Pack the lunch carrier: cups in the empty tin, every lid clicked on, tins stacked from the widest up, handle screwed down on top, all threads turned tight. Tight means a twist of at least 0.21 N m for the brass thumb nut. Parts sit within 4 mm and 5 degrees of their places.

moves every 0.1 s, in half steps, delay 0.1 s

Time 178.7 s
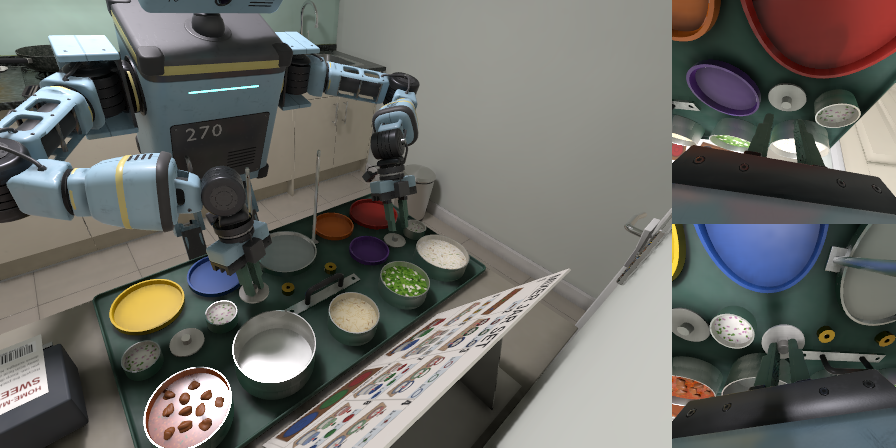C536 R470627365521597488552500585014e383568357 L552629426524587456588500547030e556570525

R500394500
R500394500
R500394500
R501394499e506442506
R501394499499500501500
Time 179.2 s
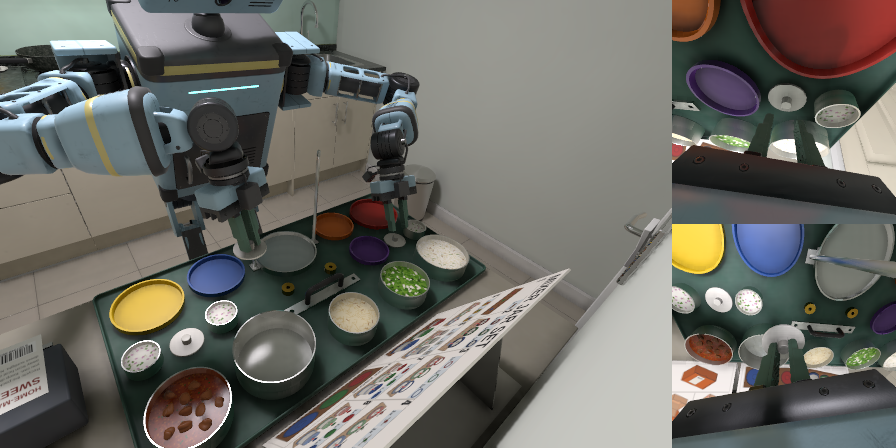C536 R470598365521597488552499585014e383554357 L552629426524587456588500547030e556570525

R497394497499502501500
R492396494500506500500
R479408481500516500500
R465428470500526500500
R455458462499532499500
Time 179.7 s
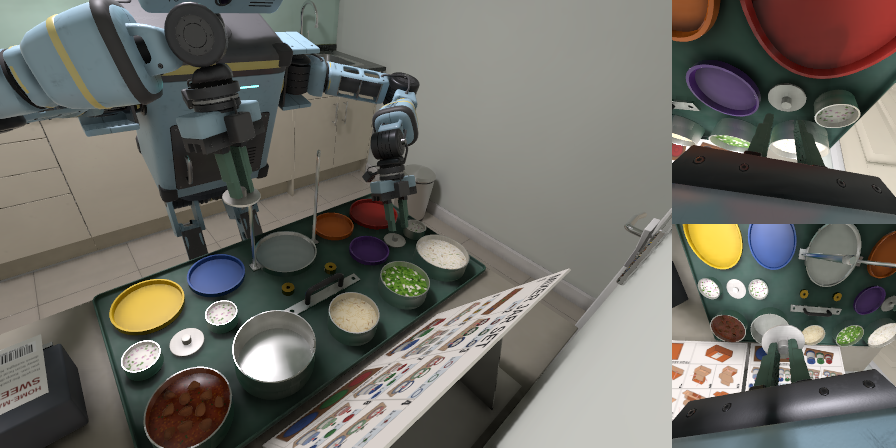C536 R468570364520597487557500582014e384540359 L552629426524587456588500547030e556570525

R451490461500534500500
R457530467500530500500
R468564475500524500500
R483590486e472536491
R496600496
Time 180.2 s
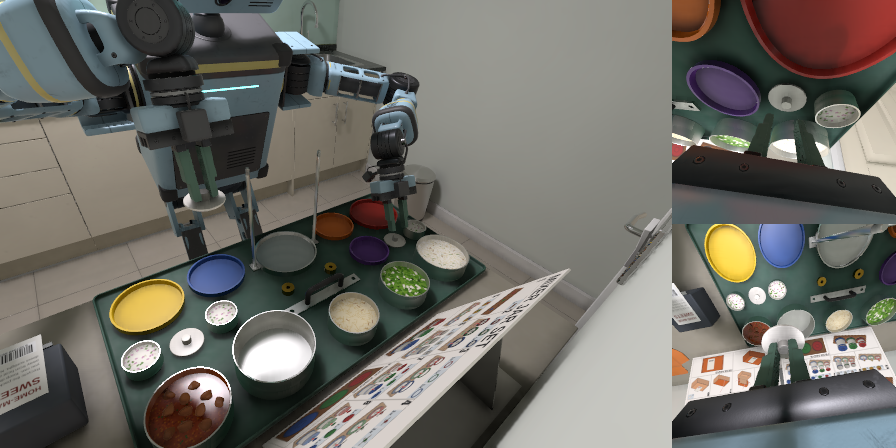C536 R456571355516597482577499564014e375542358 L552629426524587456588500547030e556570525

R500606503500500500500
R500606503
R500608500
R500606500
R500606500
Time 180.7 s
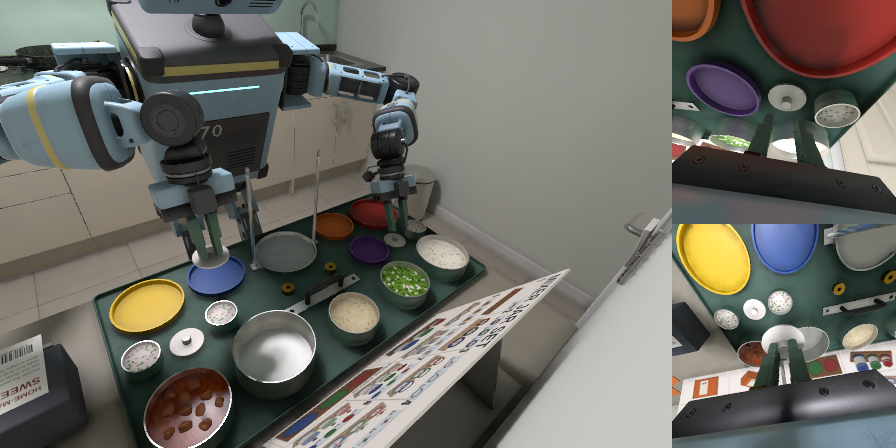C536 R456600354515597481578500562014e371554356 L552629426524587456588500547030e556570525

R500602500e497540500
R500586503
R501562501
R500534500
R500510500
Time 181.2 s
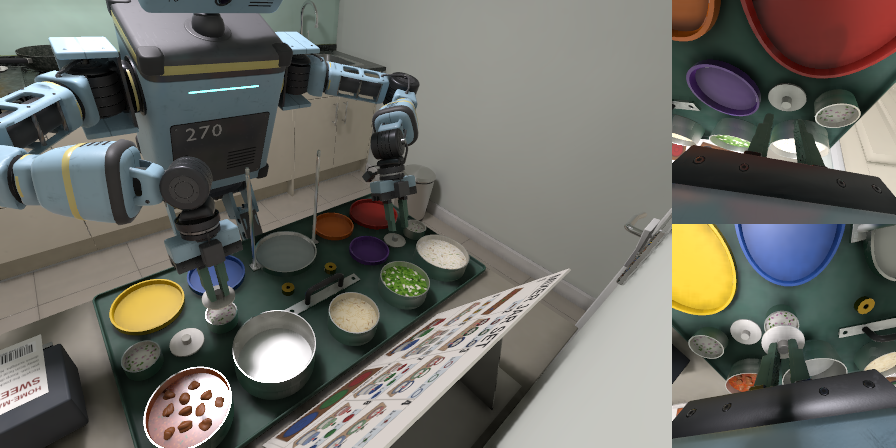C536 R456624354515597481578500562014e371565356 L552629426524587456588500547030e556570525

hold
hold
R499512499
R500522497
R499526499
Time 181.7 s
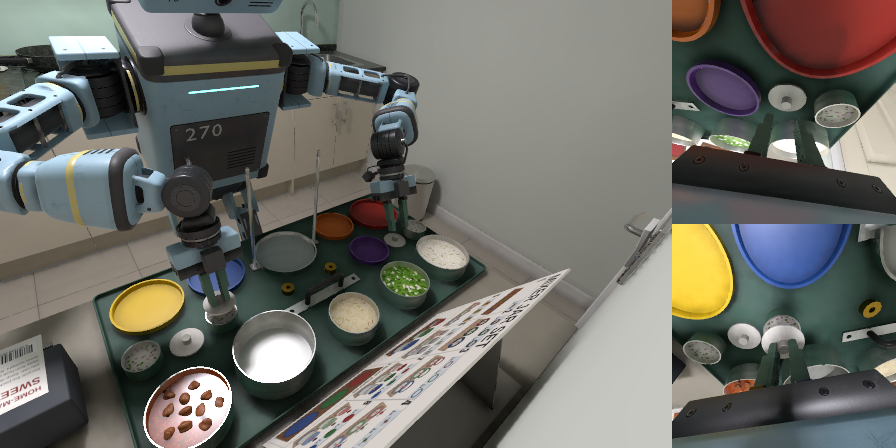C536 R456627354515597481578500562014e371566356 L552629426524587456588500547030e556570525

R500524500
R500522500
R500518500
R500516500
R500514500
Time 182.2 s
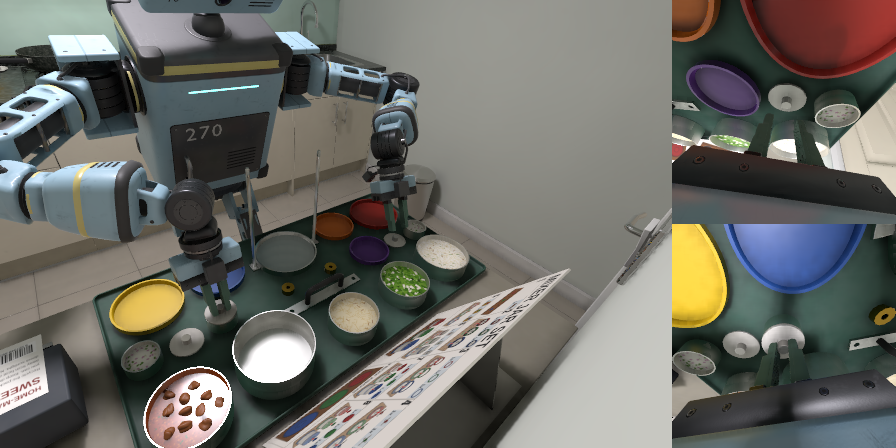C536 R456633354515597481578500562014e371569356 L552629426524587456588500547030e556570525

R500516500
R500522500
R500524500
R500530500
hold
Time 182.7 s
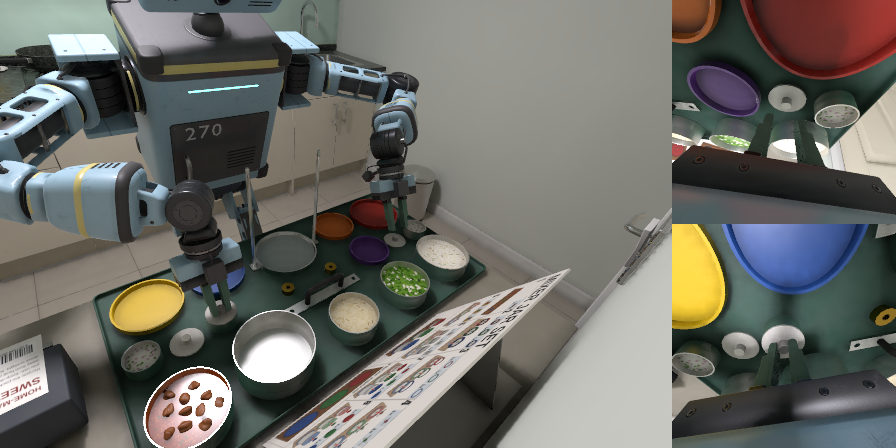C536 R456633354516597480578500562014e371569356 L551629426524587456588500547030e556570525

hold
hold
hold
R500512500
R500492500
R500462500
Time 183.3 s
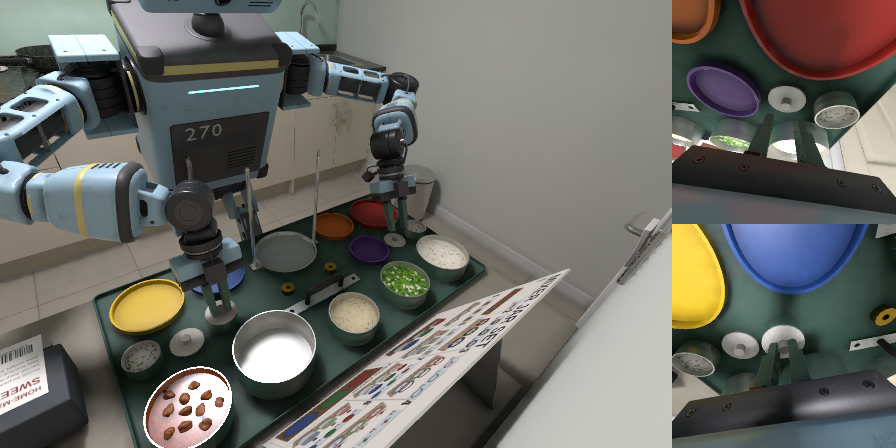C536 R456633354516597480578500562014e371569356 L552629426524587456588500547030e556570525

R501430499
R507412496
R517408486500502500500e516452499
R536418471500506500500
R554434459500508500500
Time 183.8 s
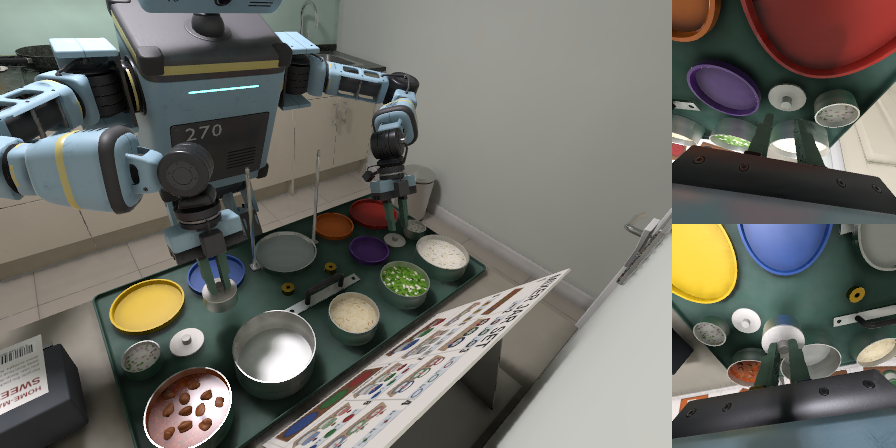C536 R458613352515597481579500561014e372561356 L552629426524587456588500547030e556570525

R570458449500510500500
R579478441500512500500
R582496438500512500500
R580506436499512499500
R576522440497510500500
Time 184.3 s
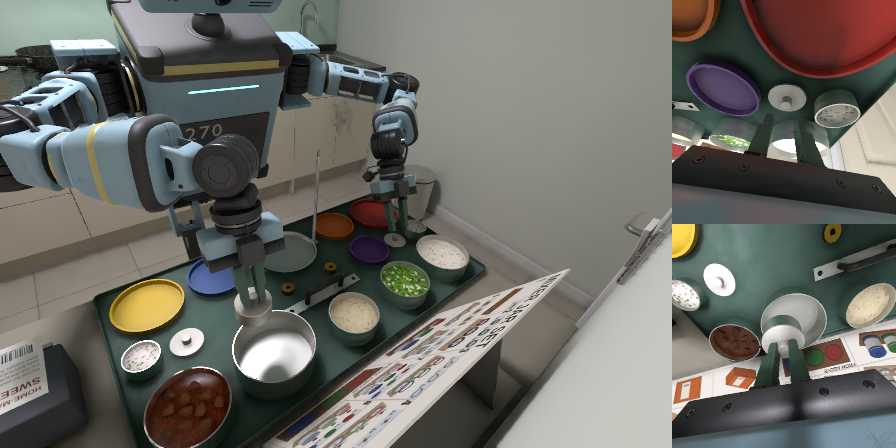C536 R478606337513597481585499553014e392557358 L552629426524587456588500547030e556569525

R569538447497510500500
R546550464
R522548482
R507532493499502499500
R501512499
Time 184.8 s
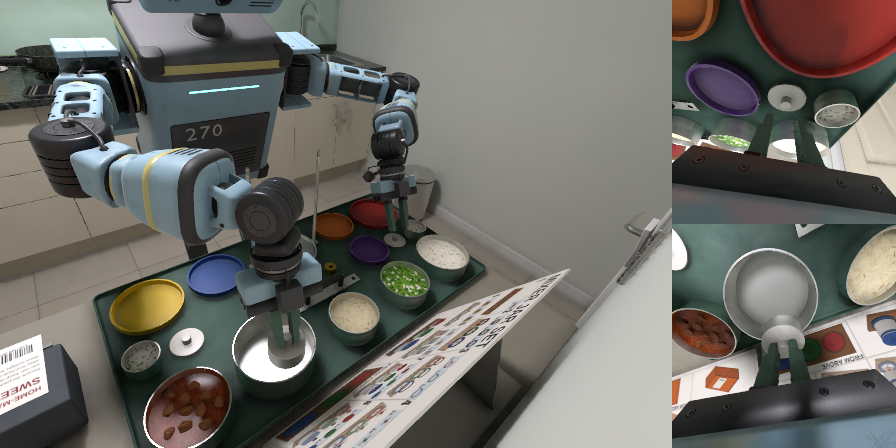C536 R490616327512597479588500548014e411561365 L552629426524587456588500547030e556570525

hold
hold
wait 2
R497508503
R496518504
R496524501
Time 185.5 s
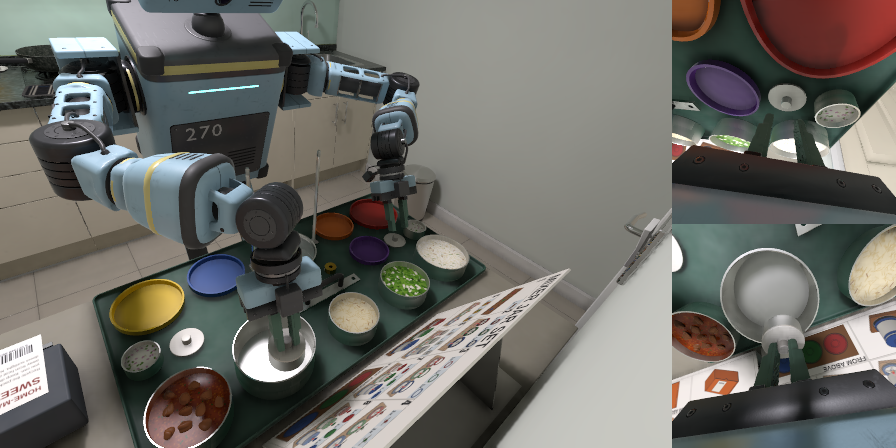C536 R490617328512597479588500547014e411562365 L552629426524587456588500547030e556569525

R497526500
R500528500
R500530500
R501534501
R500536500
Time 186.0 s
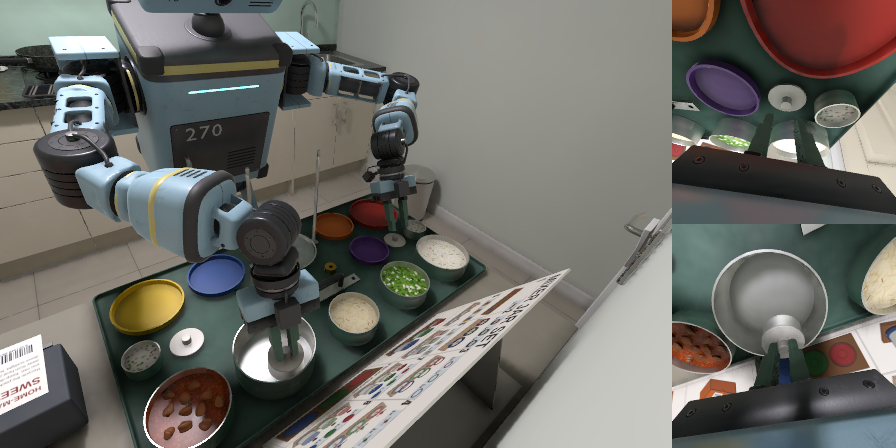C536 R490625328512597479588500547014e410566365 L552629426524587456588500547030e556570525

R501532499
R501526499
R500516500
R500510500
hold
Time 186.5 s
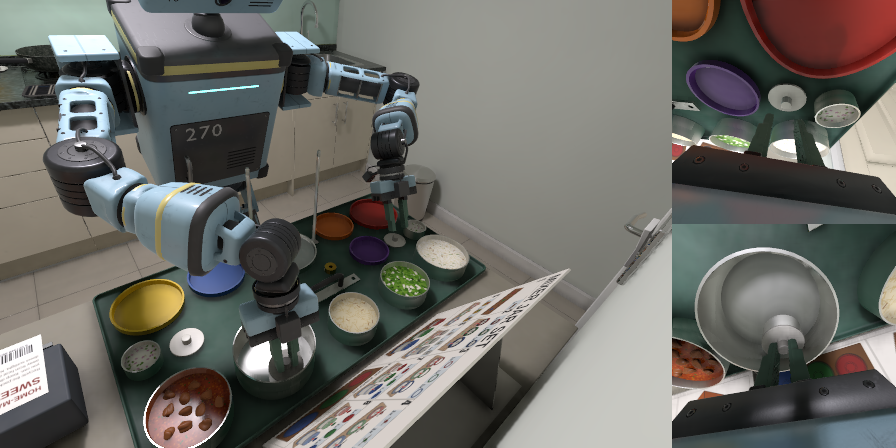C536 R490632328512597479588500547014e411570365 L552629426524587456588500547030e556570525

hold
R500502500501500499500
hold
R500502500500500500510
R501502501500500500505
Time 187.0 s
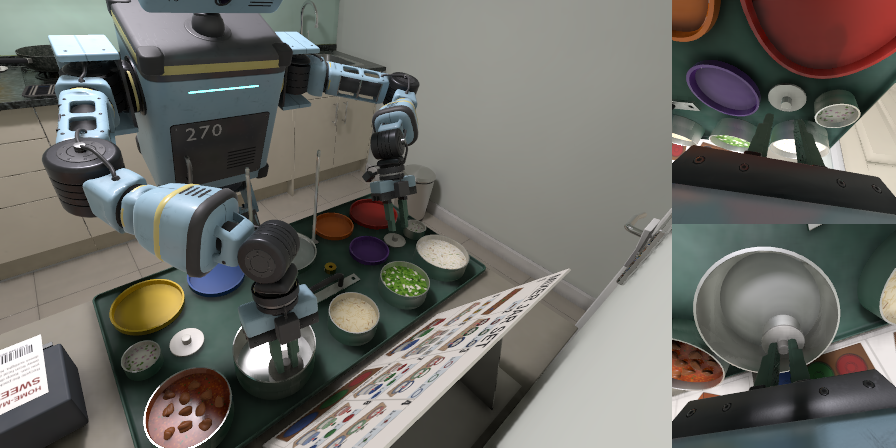C536 R490632328513597479588499547014e411570365 L552629426524587456588500547030e556569525

hold
hold
hold
hold
R500480500
R500462500
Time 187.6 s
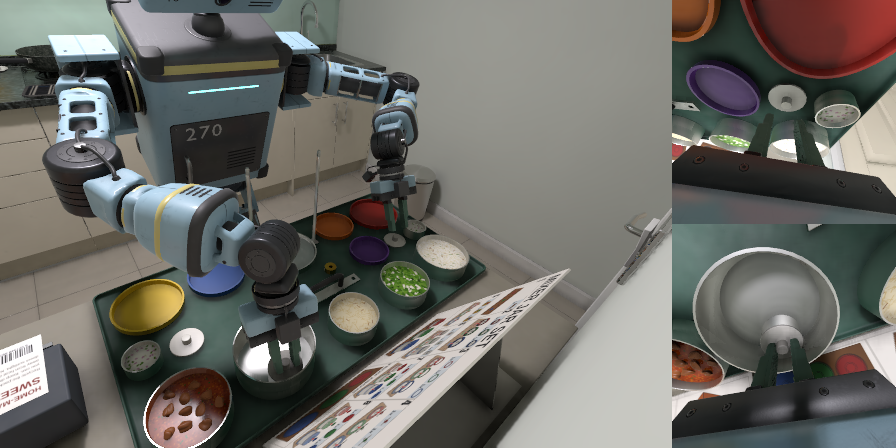C536 R490632328512597479588499547019e411570365 L552629426524587456588500547030e556570525

R500454497
R493462501
R467470509504500504500
R436480517508500506511
R408492525513500507500
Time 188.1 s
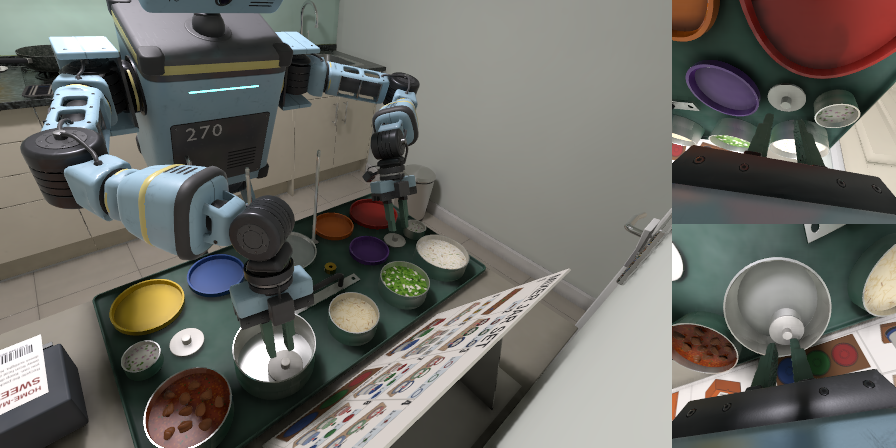C536 R485622329511598481588500547019e407565363 L552629426524587456588500547030e556570525

R393502531514500509500
R388508533514500509500
R388512533517500509500
R389520535517500509500
R395528532514500509500e414504497
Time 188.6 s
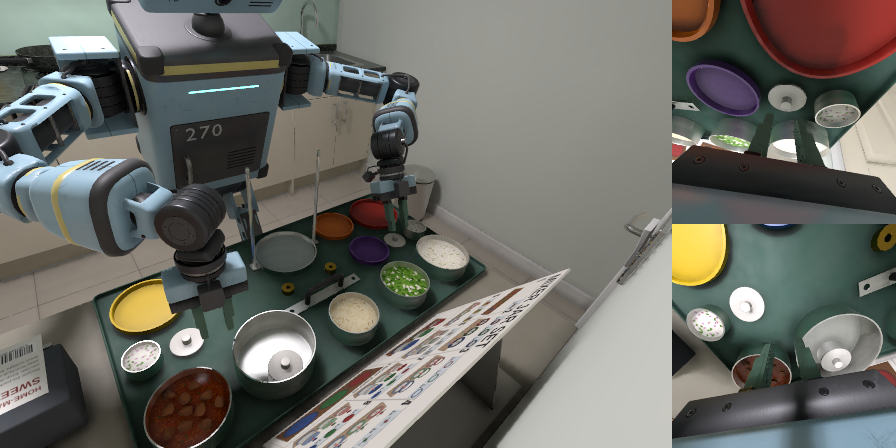C536 R457623337504600493588500547030e382565356 L552629426524587456588500547030e556570525

R423540524511500506500
R455544513507500504500
R480532505
R496510501501500501500
hold
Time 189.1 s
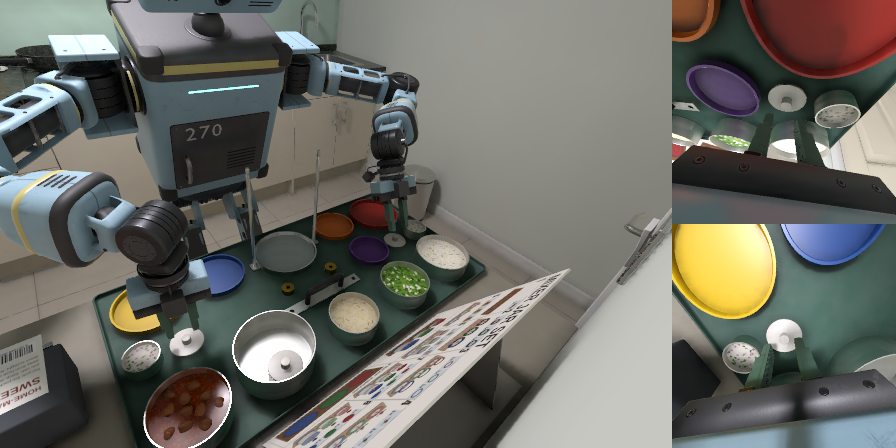C536 R443631341500600499588500548030e367568356 L552629426524587456588500547030e556569525

hold
R501516499
R503532497
R501538499
R500534497
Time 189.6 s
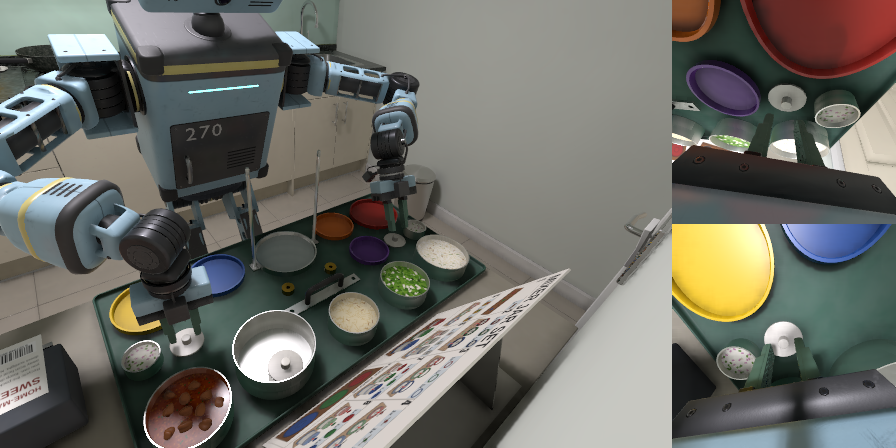C536 R443636341500600500588500548030e368569357 L552629426524587456588500547030e556569525

R499522499
R500510500
hold
hold
R500502500500500500470
hold
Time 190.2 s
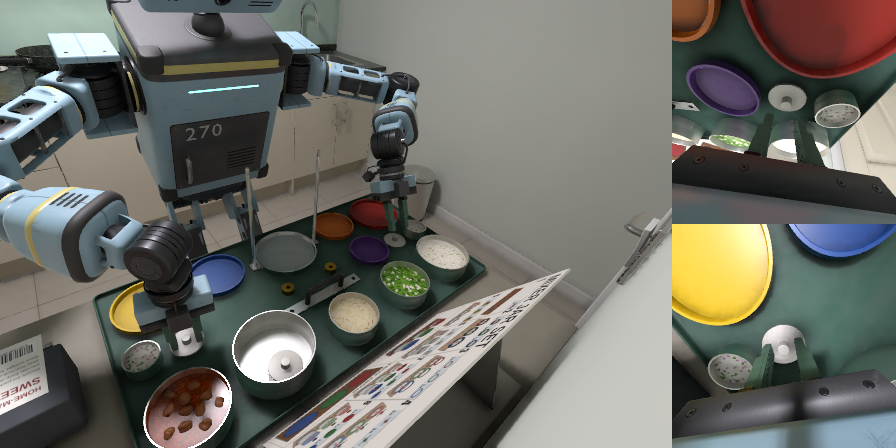C536 R443640341500600500588500547030e369571357 L552629426524587456588500547030e556569525

hold
hold
hold
hold
R501474510
R501450524
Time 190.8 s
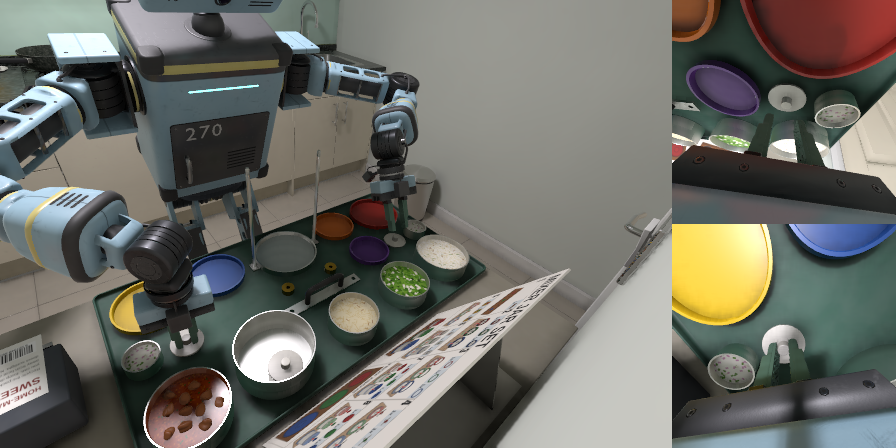C536 R443639341500600500588500547015e369571357 L552629426524587456588500547030e556569525

R503440547
R502448565
R491452551
R476462518
R462482470
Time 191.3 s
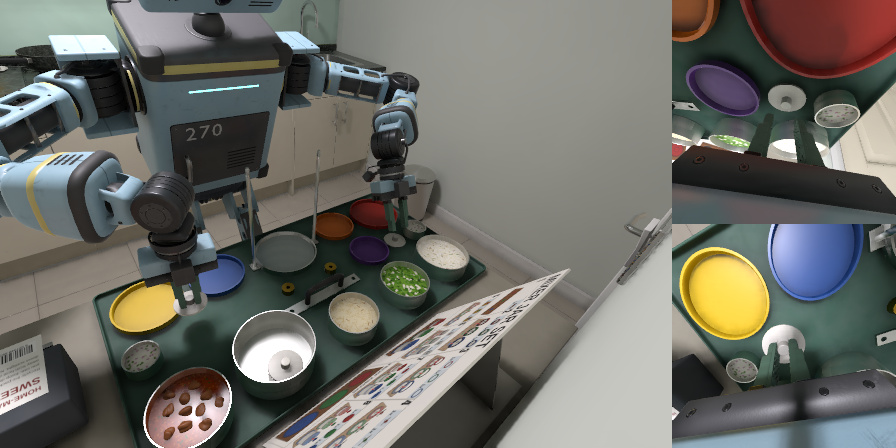C536 R442625353500600499588500548015e366566356 L552629426524587456588500547030e556569525

R459500431
R458510416
R460510416e476496504
R467508432e486494503
R475506449
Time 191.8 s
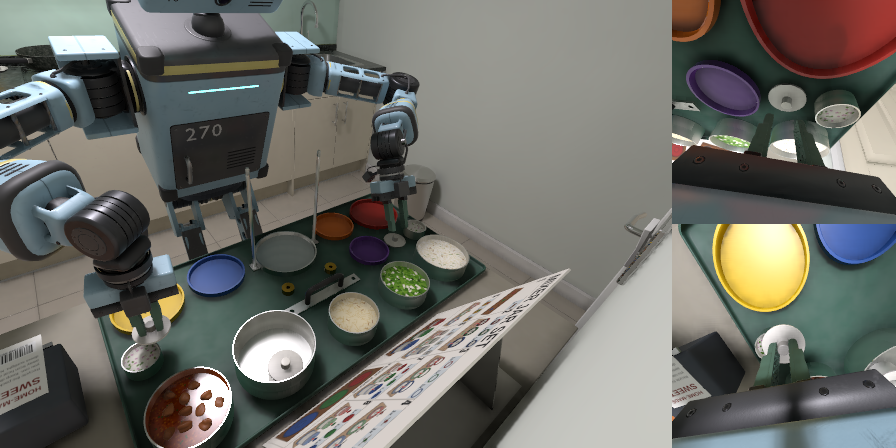C536 R431625335500600500588500547015e358565357 L552629426524587456588500547030e556570525

R485504473
hold
hold
hold
hold
hold
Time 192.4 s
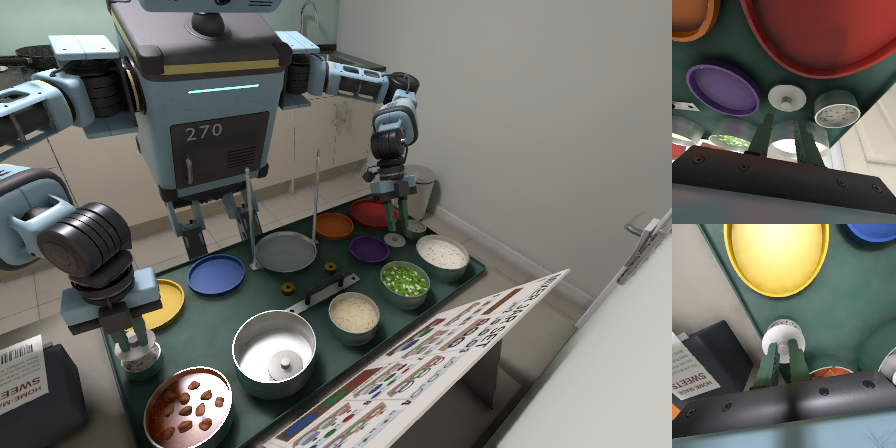C536 R428626330500600500588500547015e357565358 L552629426524587456588500547030e556569525

R501520499
R503538500
R503538500
R501524499
R500516500
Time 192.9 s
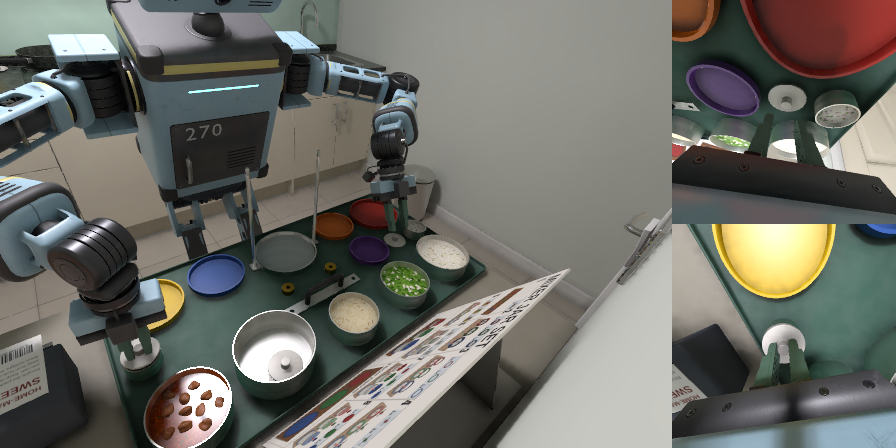C536 R429632330500600500588500548015e358567358 L552629426524587456588500547030e556569525

R500512500
R500514500
R500518500
R499524501
R497528500
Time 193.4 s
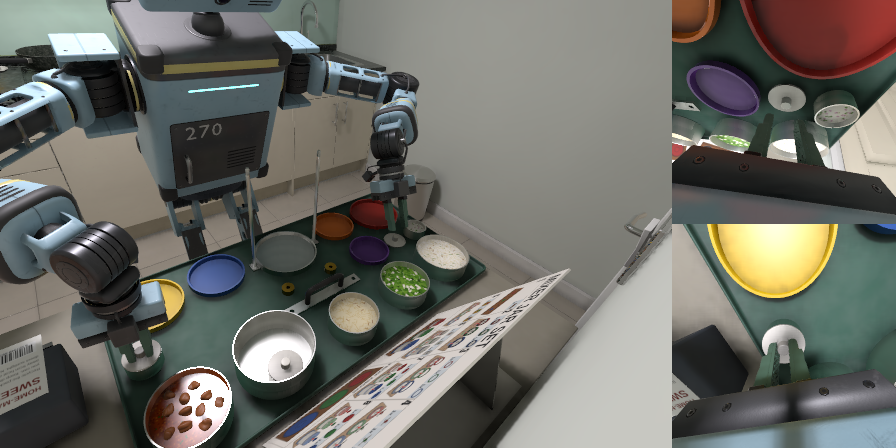C536 R429634330500600499588500547015e358568358 L552629426524587456588500547030e556569525

hold
hold
R497510500
R497490500
R500460500
R503426500
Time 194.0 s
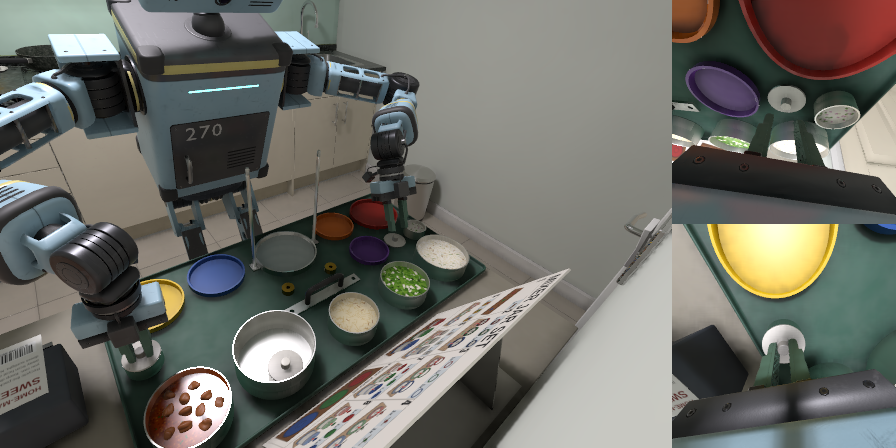C536 R429633330500600500588500548015e357568358 L552629426523587456588500547030e556570525

R513406504
R528404506
R555418511e550462491
R578438517e572466491
R594462523
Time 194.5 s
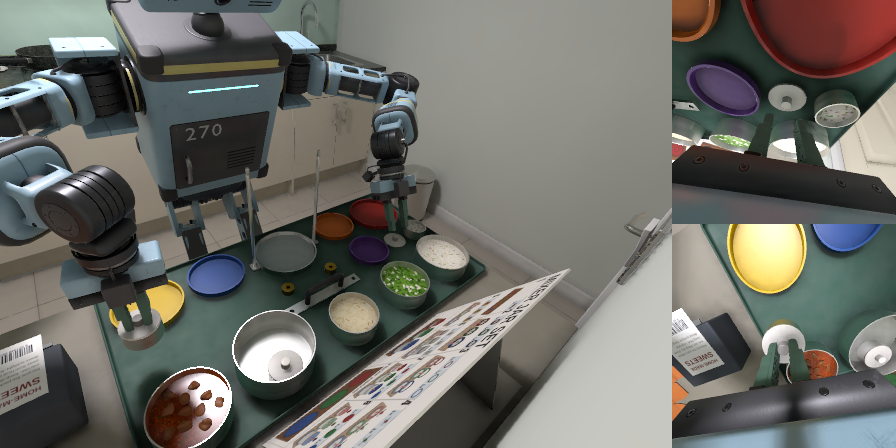C536 R435611331500600500588500548015e362560357 L552629426524587456588500547030e556570525

R603482523
R604500524
R606500523
R606502523
R604506524
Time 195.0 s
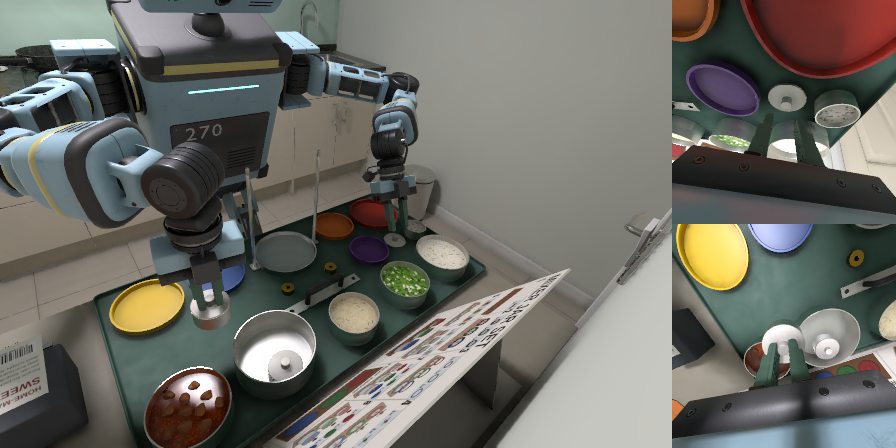C536 R462606337500600500588500547015e388557357 L552629426524587456588500547030e556569525

R600518523
R592534520
R562546512
R531548506
R508534500
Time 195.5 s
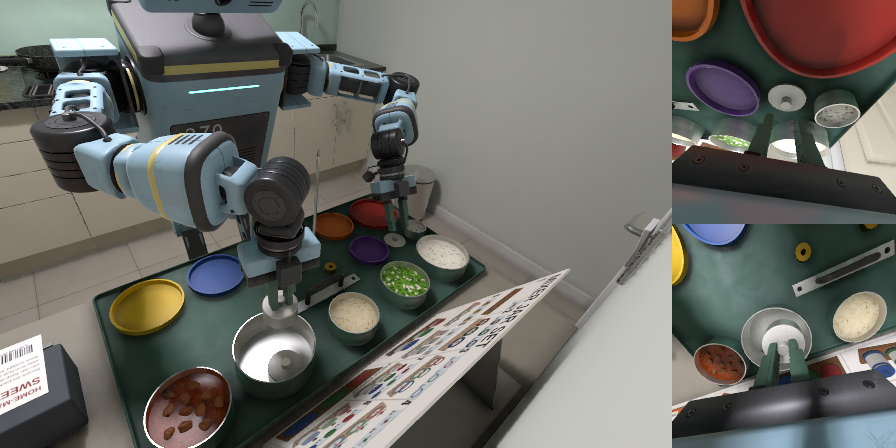C536 R487613343500600500588500548015e413560366 L552629426524587456588500547030e556569525

hold
hold
hold
R497508500
R496516501503500500500
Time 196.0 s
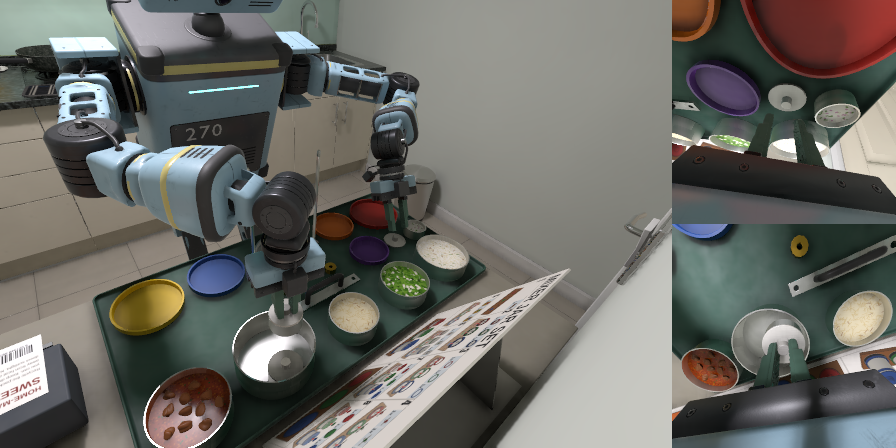C536 R488617343500600500588500548015e414562367 L552629426524587456588500547030e556569525

R496522501
R499524499
R500528500
R501530501
R501534501
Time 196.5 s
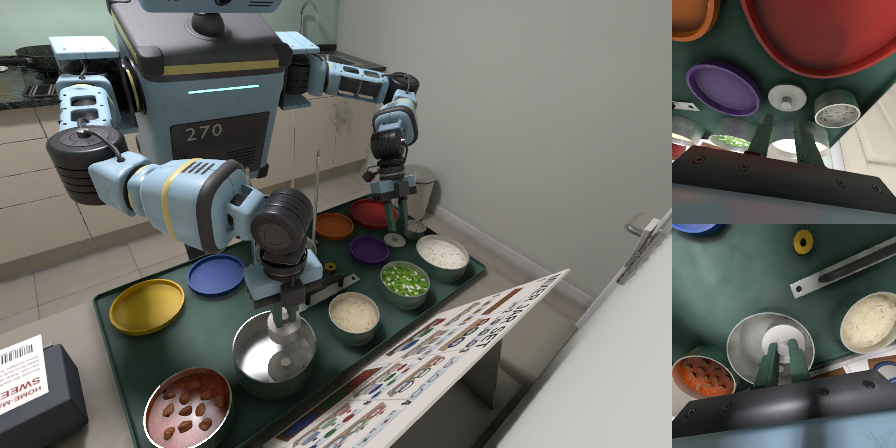C536 R487624343500600501588499547015e414565366 L552629426524587456588500547030e556569525

R500536500
R500532500
R500524500
R500516500
R500510500
